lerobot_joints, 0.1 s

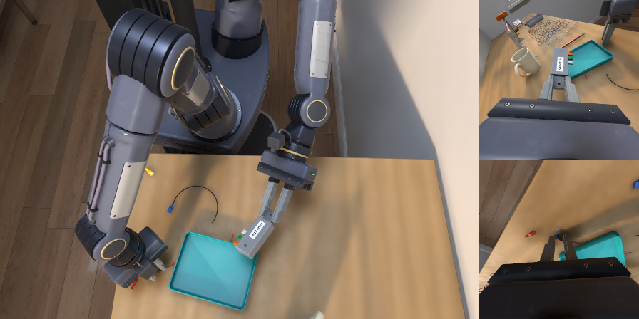R joints 50 2 -54 113 29 46 -91, 45 -573 864, 22 -13 -97, 52 86 0, 17. L joints -48 61 19 84 76 17 36, 264 -417 954, -15 -90 -42, -83 34 -44, 21. Torso joints 428. Camera 253 -595 1661, -10 37 -92, 97 22 -2
{"right_j1.pos": 50.1, "right_j2.pos": 1.7, "right_j3.pos": -53.8, "right_j4.pos": 112.7, "right_j5.pos": 28.8, "right_j6.pos": 45.5, "right_j7.pos": -91.3, "right_grip.pos": 16, "left_j1.pos": -48.4, "left_j2.pos": 61.0, "left_j3.pos": 18.6, "left_j4.pos": 83.9, "left_j5.pos": 76.2, "left_j6.pos": 17.0, "left_j7.pos": 36.0, "left_grip.pos": 19, "t1.pos": 427.9}

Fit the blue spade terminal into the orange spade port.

{"right_j1.pos": 50.3, "right_j2.pos": 1.7, "right_j3.pos": -53.8, "right_j4.pos": 112.8, "right_j5.pos": 29.5, "right_j6.pos": 45.6, "right_j7.pos": -92.6, "right_grip.pos": 0, "left_j1.pos": -48.4, "left_j2.pos": 61.0, "left_j3.pos": 18.7, "left_j4.pos": 83.9, "left_j5.pos": 76.3, "left_j6.pos": 16.9, "left_j7.pos": 35.9, "left_grip.pos": 0, "t1.pos": 427.9}
